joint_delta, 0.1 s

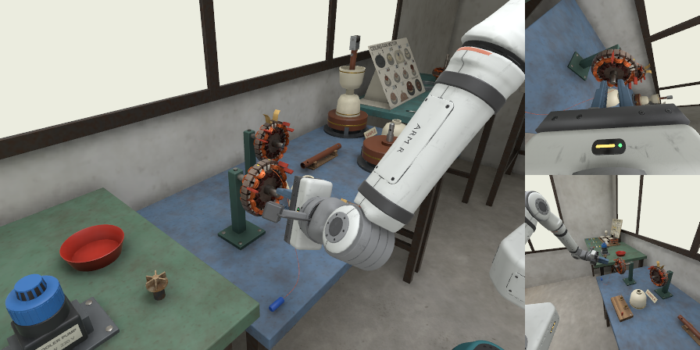R joints -73 45 100 -85 73 72, 434 485 929, 94 -19 -29, 21 -36 91, 18. Torso joints 453. Base. Camera 9 817 1267, 73 -50 -47, -57 -82 -2

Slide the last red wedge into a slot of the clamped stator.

R528455523658469383500
